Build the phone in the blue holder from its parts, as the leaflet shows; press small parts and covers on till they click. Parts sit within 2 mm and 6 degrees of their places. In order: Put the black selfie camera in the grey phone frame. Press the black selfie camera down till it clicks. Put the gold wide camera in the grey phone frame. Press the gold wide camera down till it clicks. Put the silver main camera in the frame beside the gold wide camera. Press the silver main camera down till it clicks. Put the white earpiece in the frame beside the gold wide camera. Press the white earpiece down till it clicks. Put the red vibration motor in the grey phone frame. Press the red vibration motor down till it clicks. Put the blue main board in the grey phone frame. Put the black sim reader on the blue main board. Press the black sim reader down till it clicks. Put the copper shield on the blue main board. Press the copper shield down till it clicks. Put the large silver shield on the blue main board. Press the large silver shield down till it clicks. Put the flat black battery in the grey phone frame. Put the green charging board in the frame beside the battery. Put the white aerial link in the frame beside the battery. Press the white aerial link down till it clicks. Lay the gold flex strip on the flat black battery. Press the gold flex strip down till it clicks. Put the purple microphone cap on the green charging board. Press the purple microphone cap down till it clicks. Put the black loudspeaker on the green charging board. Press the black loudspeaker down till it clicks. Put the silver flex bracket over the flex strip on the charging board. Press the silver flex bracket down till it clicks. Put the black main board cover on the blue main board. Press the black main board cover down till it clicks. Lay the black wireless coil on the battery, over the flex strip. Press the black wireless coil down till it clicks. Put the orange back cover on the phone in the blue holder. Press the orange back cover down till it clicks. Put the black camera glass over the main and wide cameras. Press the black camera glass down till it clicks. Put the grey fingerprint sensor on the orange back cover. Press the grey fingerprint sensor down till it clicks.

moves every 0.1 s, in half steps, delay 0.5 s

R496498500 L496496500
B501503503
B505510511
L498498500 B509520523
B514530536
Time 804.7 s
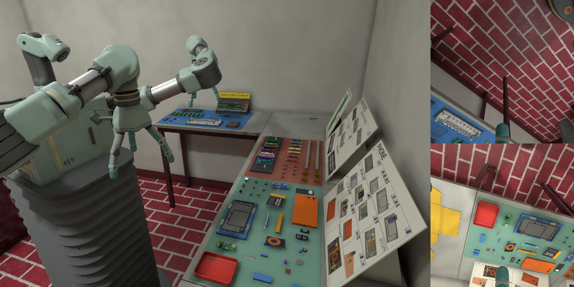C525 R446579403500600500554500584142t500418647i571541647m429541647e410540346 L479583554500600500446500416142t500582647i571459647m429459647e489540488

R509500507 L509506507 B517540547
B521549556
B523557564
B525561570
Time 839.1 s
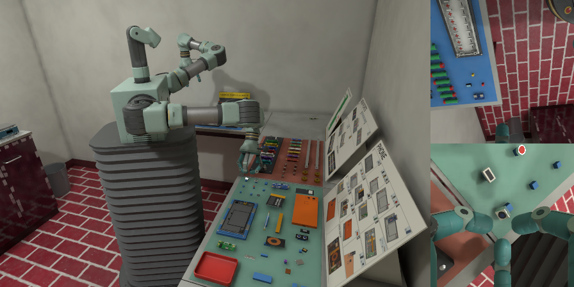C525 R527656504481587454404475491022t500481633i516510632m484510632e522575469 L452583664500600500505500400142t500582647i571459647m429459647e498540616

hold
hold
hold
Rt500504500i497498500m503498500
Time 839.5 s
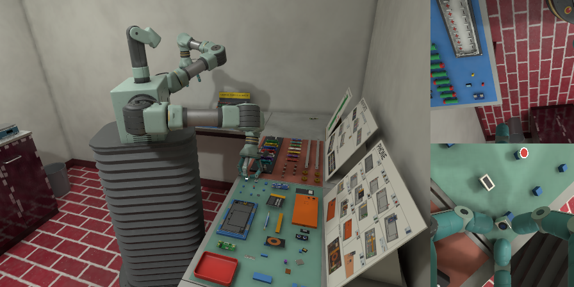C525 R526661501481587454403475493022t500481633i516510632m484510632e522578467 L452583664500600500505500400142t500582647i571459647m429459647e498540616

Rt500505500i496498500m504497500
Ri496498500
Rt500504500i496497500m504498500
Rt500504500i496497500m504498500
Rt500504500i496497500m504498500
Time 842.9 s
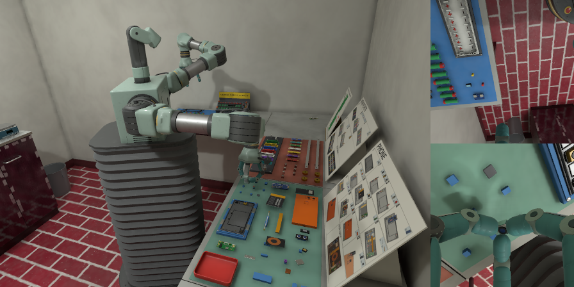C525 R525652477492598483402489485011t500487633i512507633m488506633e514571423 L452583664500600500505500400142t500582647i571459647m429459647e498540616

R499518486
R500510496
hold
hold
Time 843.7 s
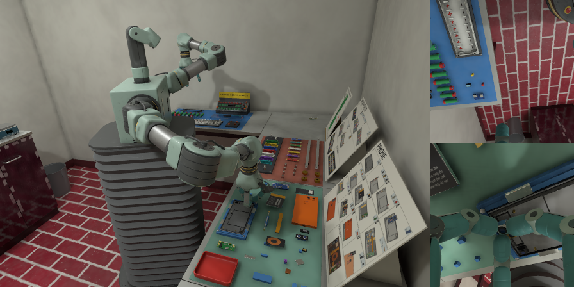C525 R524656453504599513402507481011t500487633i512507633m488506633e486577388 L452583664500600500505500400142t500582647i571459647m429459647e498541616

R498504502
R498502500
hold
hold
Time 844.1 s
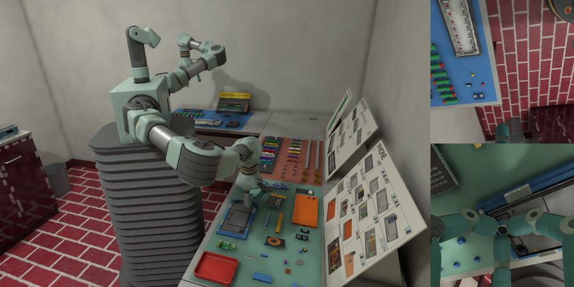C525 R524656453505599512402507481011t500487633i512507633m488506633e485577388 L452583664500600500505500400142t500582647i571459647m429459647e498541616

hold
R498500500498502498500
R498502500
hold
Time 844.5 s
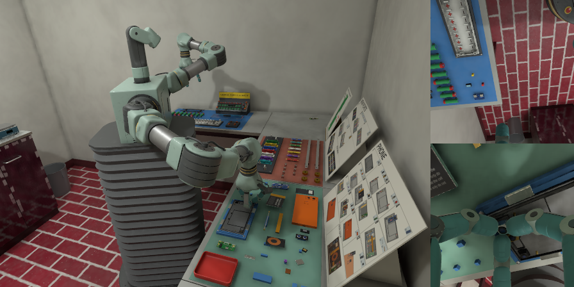C525 R524657453505599512402507482011t500487633i512507633m488506633e486577388 L452583664500600500505500400142t500582647i571459647m429459647e498541616

Rt500501499i498499499m502499499
Ri499500500m501500500
Rt500499500i501500500m499500500
Rt500497500i502501500m498501500
hold
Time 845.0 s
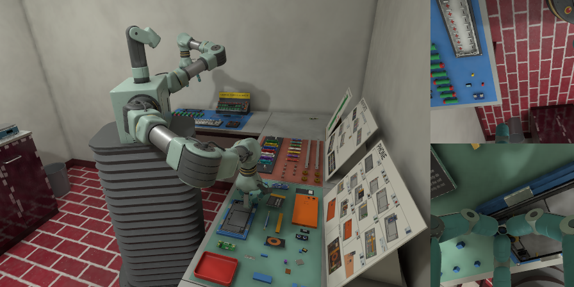C525 R524658453506599512402508483011t500487633i512507633m488506633e486578389 L452583664500600500505500400142t500582647i571459647m429459647e498541616

hold
hold
hold
R498490500
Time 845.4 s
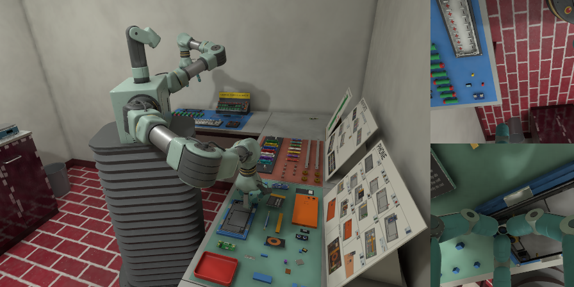C525 R524658453506599511402508483011t500487632i512507633m488507633e486578389 L452583664500600500505500400142t500582647i571459647m429459647e498541616

R498484500498500500500t500505500i496498500m504498500
R498484500496500502500
R498490500492500505500t500505500i495498500m505498500
R498496500488500507500t500505500i495497500m505498500
R498498500488500507500t500504500i495497500m505498500
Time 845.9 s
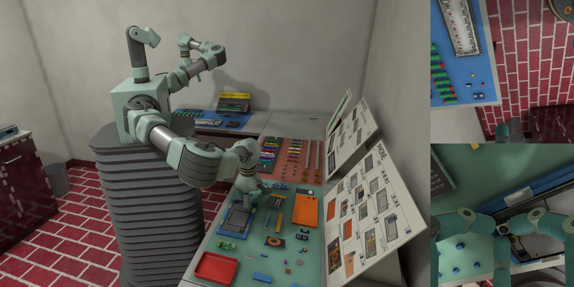C525 R524658453506599511402508483016t500484633i514508633m487507633e486578389 L452583664500600500505500400142t500582647i571459647m429459647e498541616

R498498500488500507500t500505500i495497500m504497500
R498498500488500505500t500503500i498499499m502499499
R498502500t500503498i496498497m504498497
R498508500t500503498i495497497m505497497
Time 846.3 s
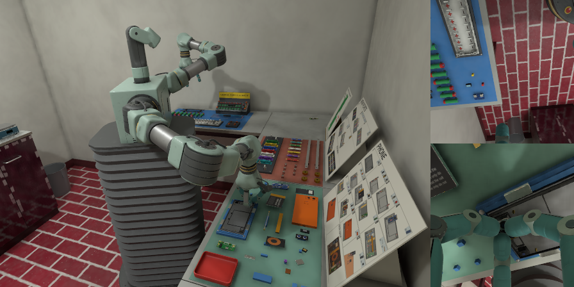C525 R524656453504600509402506483006t500489633i509506633m491505633e487577389 L452583664500600500505500400142t500582647i571459647m429459647e498541616

R498512498i495497497
R498514498
R498514498
R498518498
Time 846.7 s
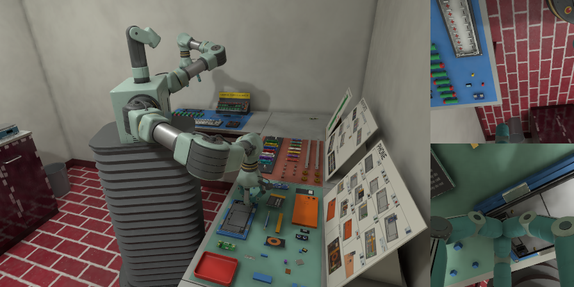C525 R524656453501600502402501482000t500493633i507504634m493504634e491576392 L452583664500600500505500400142t500582647i571459647m429459647e498541616

R498520498500500502500
R498520498t500504497i493496495m507496495
Rt500506496i491495494m509495494
R498516498
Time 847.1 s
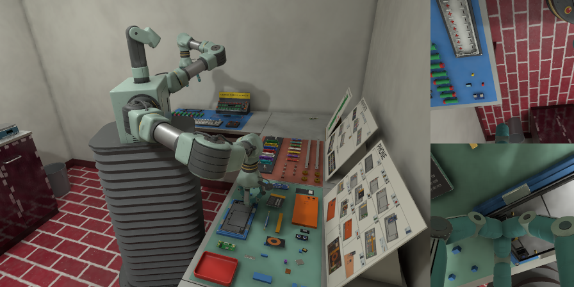C525 R524657453501600501402501482000t500493633i507503633m493504633e492576393 L452583664500600500505500400142t500582647i571459647m429459647e498541616

R498508498
R498500498
R498492498
R498484498
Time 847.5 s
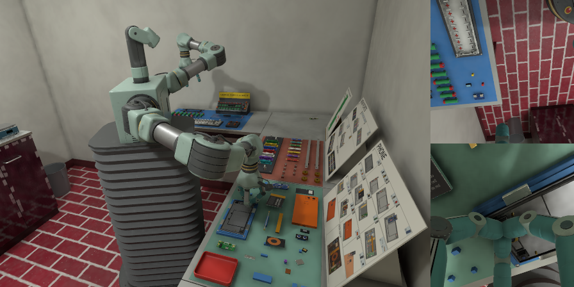C525 R523658453500600501402501482000t500493632i507503632m494504632e492577394 L452583664500600500505500400142t500582647i571459647m429459647e499541616

R498474498
R496468498
R498466498
R498468500
R498478500
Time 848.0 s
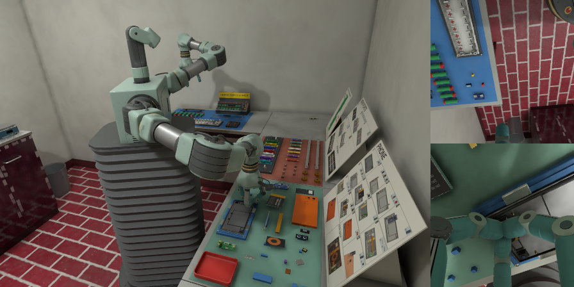C525 R524658453500600500402500482000t500493632i507503633m494504633e492576394 L452583664500600500505500400142t500582647i571459647m429459647e499541616

Rt500502499i495498497m504498497
hold
Rt500502499i496499498
Ri496499497m504498497
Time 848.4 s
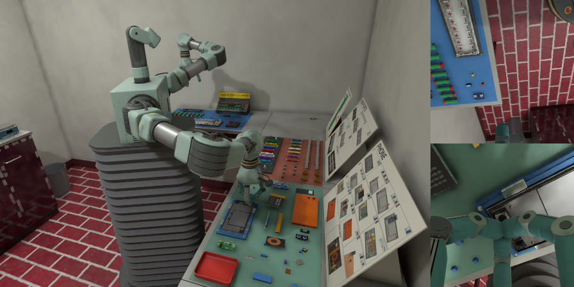C525 R523653453500600501402500482000t500493632i507503633m494504633e491574393 L452583664500600500505500400142t500582647i571459647m429459647e498541616

R500498502
R503498514500492500500t500499499i499500498m501499498
R506498530500482500500t500493500i504503499m495502499
R512500557500472500500t500490500i508505499m492504499e547496547
R520500579500466500500i507505500e563492566
R525500604500460498500m495503501
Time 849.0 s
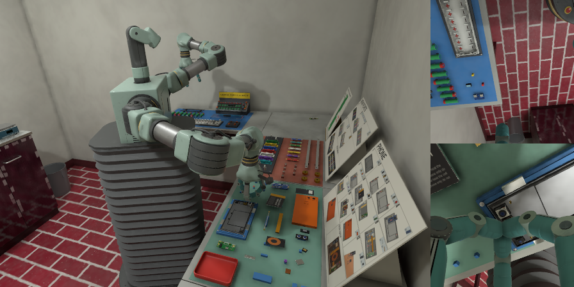C525 R523651453500600501402500482000t500493633i507503633m494504633e491573393 L452583664500600500505500400142t500582647i571459647m429459647e498541616

R528500618500458498500
R529500624500458500500i501500500
R531500624500460500500
R526504616500464500500
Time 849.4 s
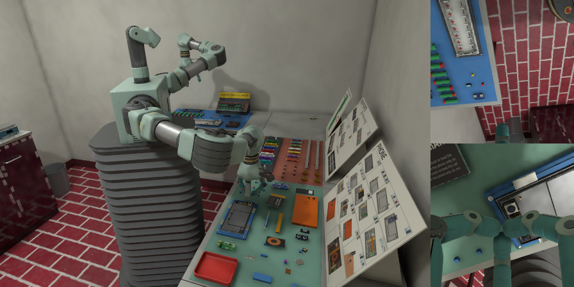C525 R524651457500600501403500474008t500487632i510506632m490506632e495573396 L452583664500600500505500400142t500582647i571459647m429459647e498541616

R523506601502470498500
R515516571502482498500
R509522539
R501518514500498500500
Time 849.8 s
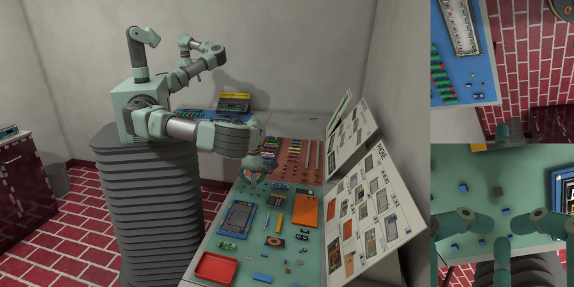C525 R530652476500600500412500452018t500483632i515509632m485508633e508572412 L452583664500600500505500400142t500582647i571459647m429459647e498541616

R500508502
hold
hold
hold
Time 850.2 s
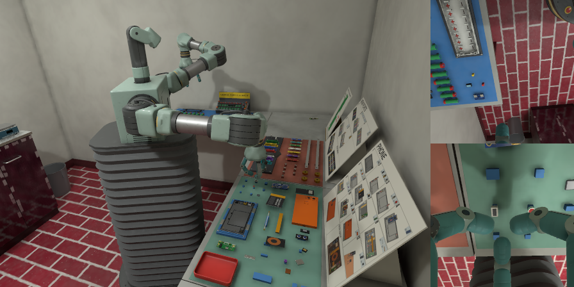C525 R534653494500600500423500437018t500483633i515508632m485508633e516573429 L452583664500600500505500400142t500582647i571459647m429459647e498541616

R499506492
R501512488
R501520486
R499520492
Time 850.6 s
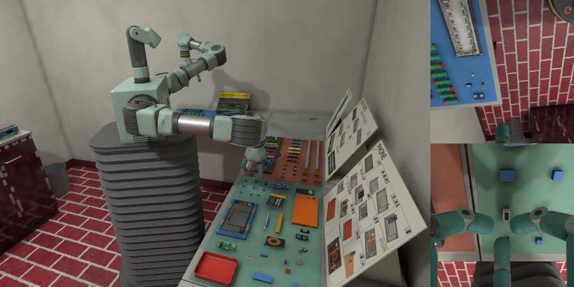C525 R535656496500600500423500436018t500483633i515508632m485508633e517575431 L452583664500600500505500400142t500582647i571459647m429459647e498541616

R498516496
R498510498
R498506498
R498502498
hold
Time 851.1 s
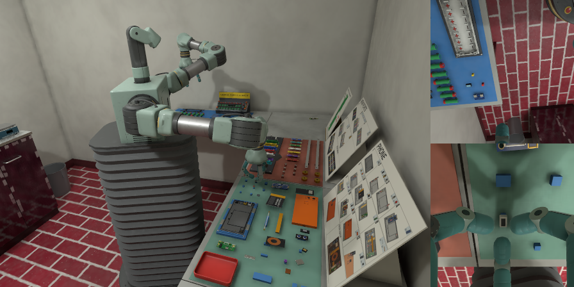C525 R535658495500600500423500436018t500483633i515508632m485508633e517576431 L452583664500600500505500400142t500582647i571459647m429459647e498541616

hold
Rt500504500i497498500m504498500
Rt500505500i496498500
Rt500505500i496498500m505497500
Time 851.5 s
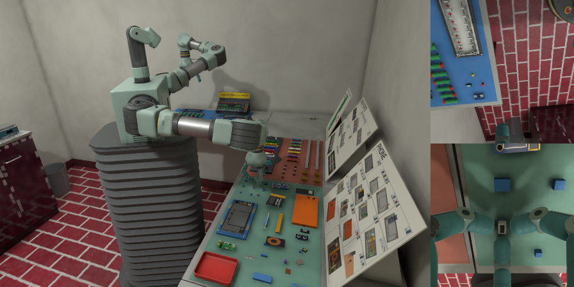C525 R535660494500600500423500436018t500483633i515509632m485508633e517578431 L452583664500600500505500400142t500582647i571459647m429459647e498541616

Rt500504500i496498500m505497500
Rt500504500i496498500m505497500
Rt500502500i498499500m502499500
Rt500501499i498499498m502498498
Rt500501498
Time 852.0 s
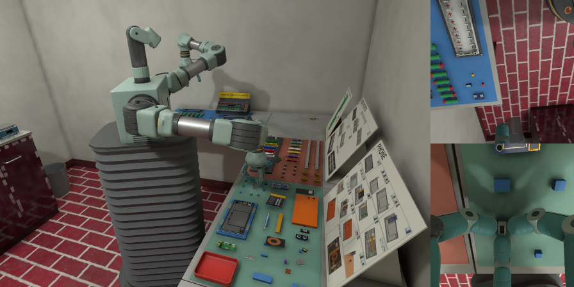C525 R535660494500600500423500436012t500486633i512507633m488507633e517578431 L452583664500600500505500400142t500582647i571459647m429459647e498541616

hold
R498498498m502499498
R498496498
R498494498
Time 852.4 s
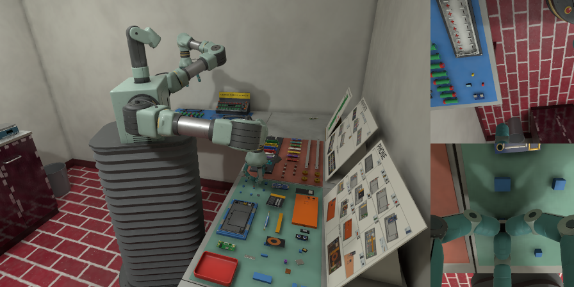C525 R535660494500600500423500436007t500488634i511506634m491506634e517578431 L452583664500600500505500400142t500582647i571459647m429459647e498541616

R498490498
R498488498
R498488498
hold
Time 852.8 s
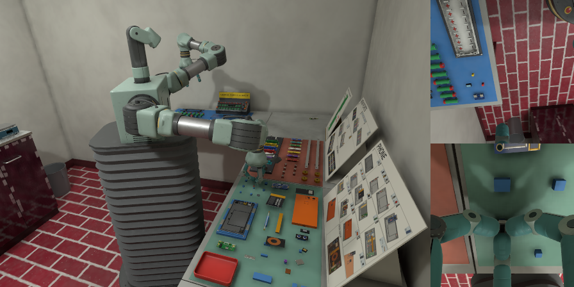C525 R535660494500600500423500436008t500488633i511506633m490505633e517578431 L452583664500600500505500400142t500582647i571459647m429459647e498541616

hold
hold
R498482496
R495468490
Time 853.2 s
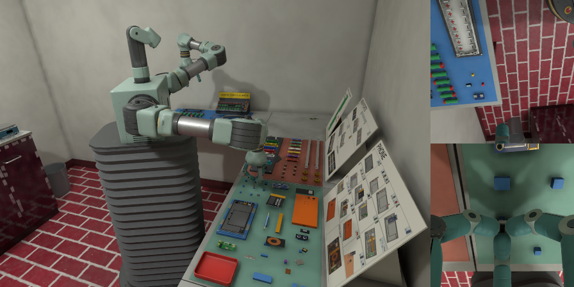C525 R535659494500600500423500436008t500488633i511506633m490506633e517577431 L452583664500600500505500400142t500582647i571459647m429459647e498541616

R482458465
R465464434
R449476403
R442488386
R437496376
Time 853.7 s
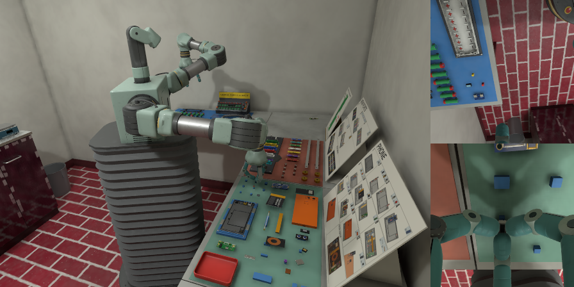C525 R535658494500600500423500436008t500488633i511506633m490506633e517577430 L452583664500600500505500400142t500582647i571459647m429459647e498541616

R437500376500498500500
R440500386
R445504400
R461514429
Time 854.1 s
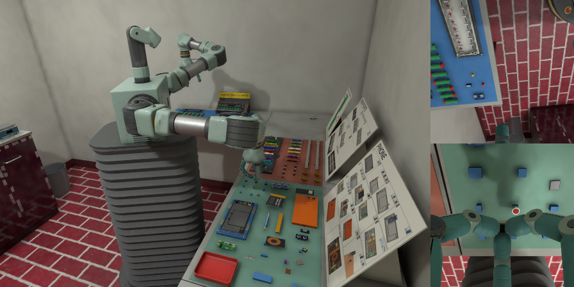C525 R531652486500600500423500436008t500488633i511506633m490506633e513572421 L452583664500600500505500400142t500582647i571459647m429459647e498541616

R477522458500500502500
R491520483
hold
hold
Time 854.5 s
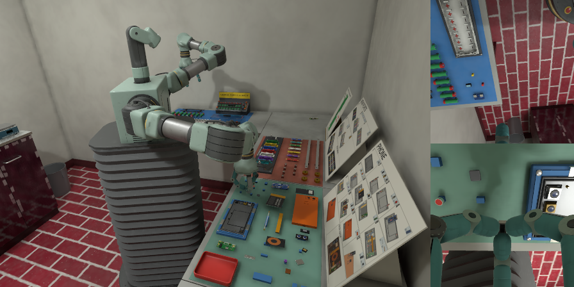C525 R520652465501600500424501436008t500488633i511506633m490506633e500571401 L452583664500600500505500400142t500582647i571459647m429459647e498541616

hold
hold
R498502500
R498506500
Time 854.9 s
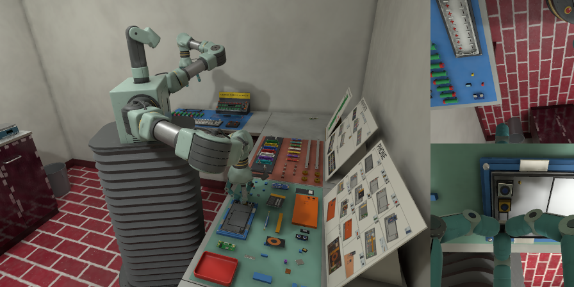C525 R515655456500600501424500435008t500488633i511506633m490506633e492573394 L452583664500600500505500400142t500582647i571459647m429459647e498541616

R498508500
R496506498500498498500
hold
hold
R498498500500500500500
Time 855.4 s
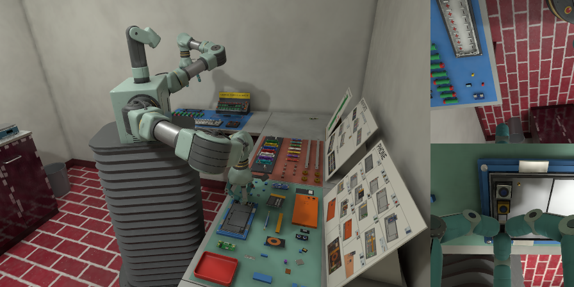C525 R515656456500600501424500435008t500488633i511506633m490506633e492573394 L452583664500600500505500400142t500582647i571459647m429459647e498541616

hold
hold
R500500500502500502500
R500502500502502504500
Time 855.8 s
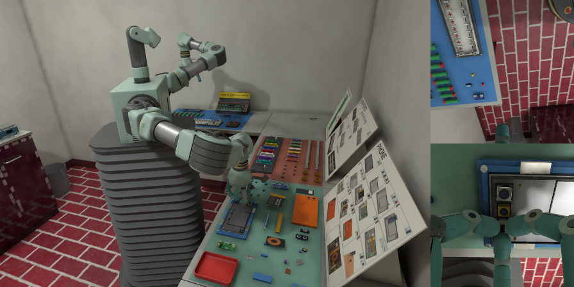C525 R515657456500600501424501435008t500488633i511506633m490506633e492574394 L452583664500600500505500400142t500582647i571459647m429459647e498541616

R500502498502502504500
hold
hold
Rt500501499m501499499
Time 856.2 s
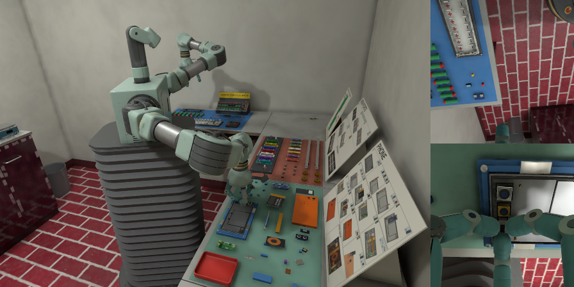C525 R515657456500600500424500435008t500488633i511506633m490506633e493574394 L452583664500600500505500400142t500582647i571459647m429459647e498541616

R498498500i499500500
Rt500499500i501500500m499500500
Rt500498500i502501500m498501500
Rt500497500
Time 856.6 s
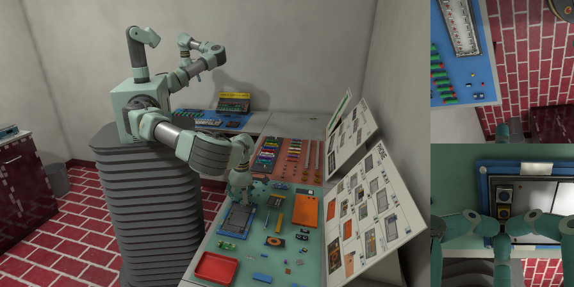C525 R515658456498600502424500435008t500488633i511506633m490506633e492574394 L452583664500600500505500400142t500582647i571459647m429459647e498541616

Rt500498500m497502500
hold
Rm499501500
hold
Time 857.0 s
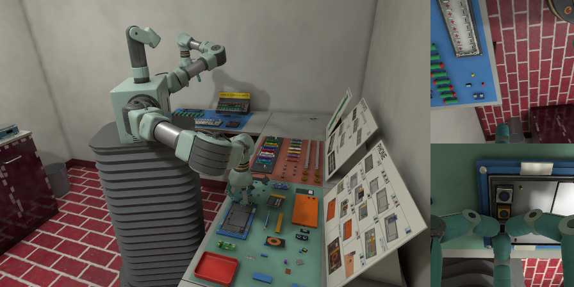C525 R515658456498600502424500435008t500488632i511506633m490505633e492574394 L452583664500600500505500400142t500582647i571459647m429459647e498541616

hold
R498492498
R498488498t500504500i496498500m504498500
Rt500505500m505497500
R498492500t500505500i495498500
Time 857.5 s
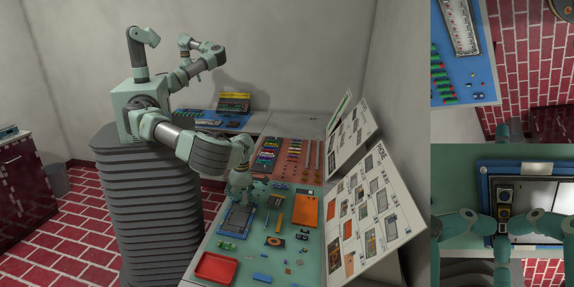C525 R515658456498600502424500435013t500485632i513507633m487507633e492574394 L452583664500600500505500400142t500582647i571459647m429459647e498541616

R498496500498500498500t500505500i495497500m505497500
Rt500505500i495497500m505497500
R498498498498500496500t500505500i496497500
Rt500502498i497498497m504498497
R498502498t500503497i495497496m505497496
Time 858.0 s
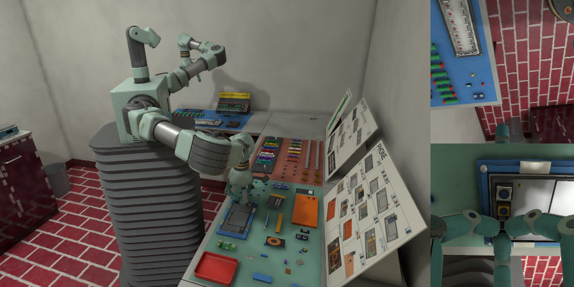C525 R515657456498600502424500435006t500489633i510506633m491506633e492573393 L452583664500600500505500400142t500582647i571459647m429459647e498541616

R498508498t500504497
R498514500
R498516500
R498514500m505497497
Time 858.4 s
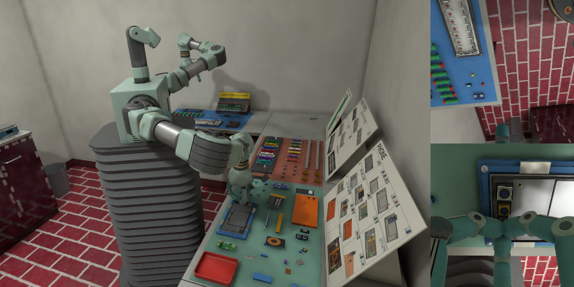C525 R515657456500600501424500435000t500493634i507504634m493504635e493573394 L452583664500600500505500400142t500582647i571459647m429459647e498541616

R498518498t500503499
R500518498e506502506
R500518498e506502506
Rt500505498i493495496m507495496e507506508
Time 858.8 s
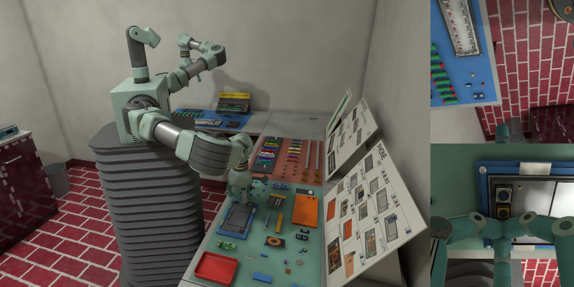C525 R515658456500600500424500435000t500493633i506504633m494504633e493574394 L452583664500600500505500400142t500582647i571459647m429459647e498541616

Rt500506497i491494495m509494495
R498510498
R498500498m509494495
R500492498
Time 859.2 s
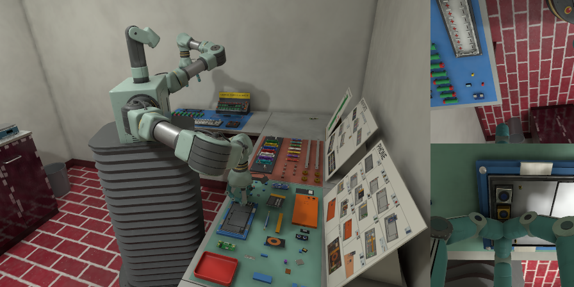C525 R515658456500600501424501435000t500494632i507504632m494504632e493574394 L452583664500600500505500400142t500582647i571459647m429459647e499541616

R500484498
R500476498
R496468500m509494493
R496466500
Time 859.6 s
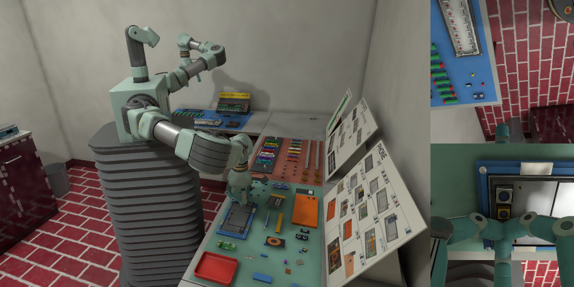C525 R515658456500600500424500435000t500494632i506504632m494504632e493574394 L452583664500600500505500400142t500582647i571459647m429459647e499541616

R496468500
R498478498
Rt500505497i493496495m507496495
Rt500502498i496498497m504498497
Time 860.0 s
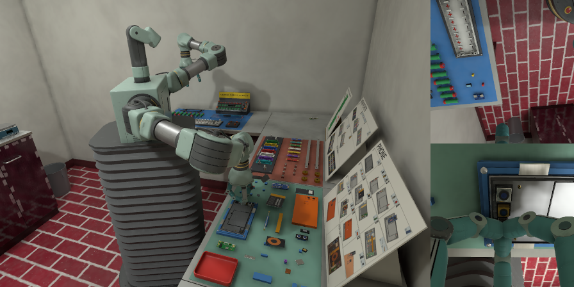C525 R516656456500600500424500435000t500494633i506504633m494504634e493573394 L452583664500600500505500400142t500582647i571459647m429459647e499541616

hold
R498498500
R500498502500496500500i496498497
R505498514500476500500t500499499i499500498m501499498
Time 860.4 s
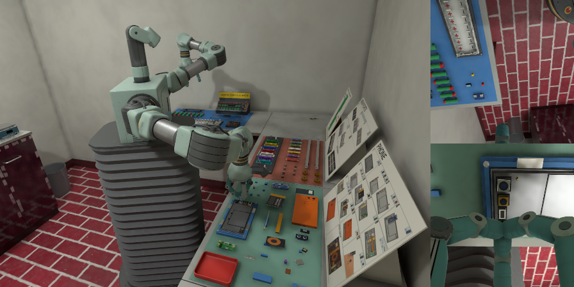C525 R515652456500600500424500435000t500494633i506504633m494504634e492570393 L452583664500600500505500400142t500582647i571459647m429459647e499541616

R514498529500454500500t500494500i504503499m496503499
R526500552500428500500t500491500i508505499m492505499
R537500574500414500500
R547500595500404498500
R552500607500404498500m498501500e580480611
R551502605500410498500i500499500
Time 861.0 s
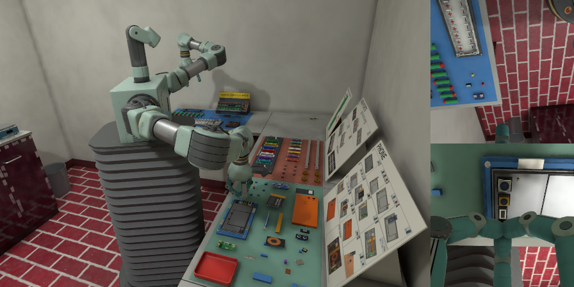C525 R516651456500600500426500433000t500493633i507504633m494504634e492570394 L452583664500600500505500400142t500582647i571459647m429459647e499541616

R547506593500424500500m500499500
R531516564502452500500
R517522537502476500500
R505518512t500501500
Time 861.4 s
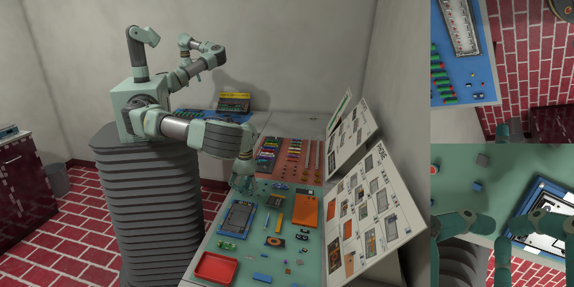C525 R521652467500600500463500407016t500484633i514508632m487508633e502568404 L452583664500600500505500400142t500582647i571459647m429459647e499541616

hold
R498502498
hold
hold
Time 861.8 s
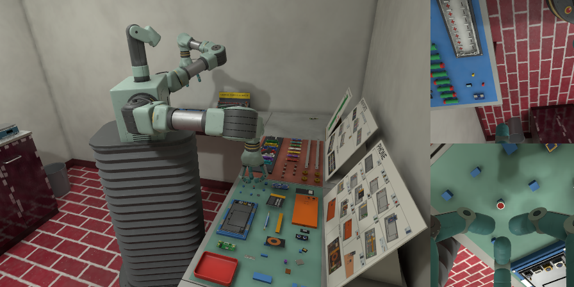C525 R530653484500600500510500400017t500483633i514508632m486508633e513566422 L452583664500600500505500400142t500582647i571459647m429459647e499540616

hold
R499506492500498500500
R501512488500494500500
R501520486
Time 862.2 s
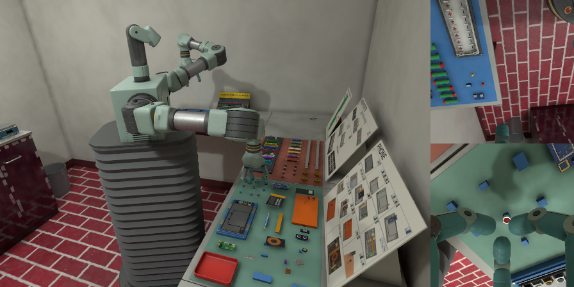C525 R531656485500600500513500401016t500484633i514508632m486508633e514567423 L452583664500600500505500400142t500582647i571459647m429459647e499540616

R501520492
R500516496
R498512498
hold
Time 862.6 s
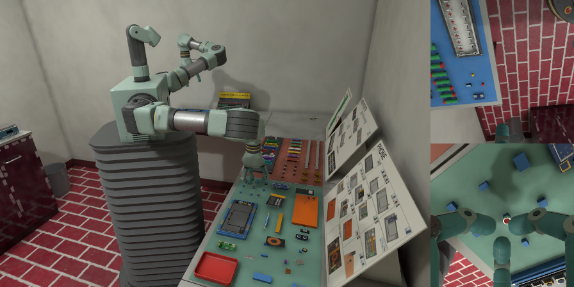C525 R531656485500600500513500401016t500484633i514508632m486508633e514568423 L452583664500600500505500400142t500582647i571459647m429459647e499540616

R498502498
hold
hold
hold
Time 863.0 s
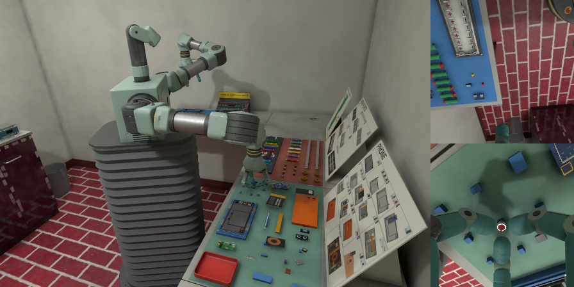C525 R531660484500600500515500401016t500484633i514508632m486508633e514570423 L452583664500600500505500400142t500582647i571459647m429459647e499540616

Rt500504500i497499501m504498500
Rt500505500i496498501
Ri496498500m504498500
Rt500504500i495497500m504498500
Rt500504500i495497500m504498500
Rt500504500m504497500
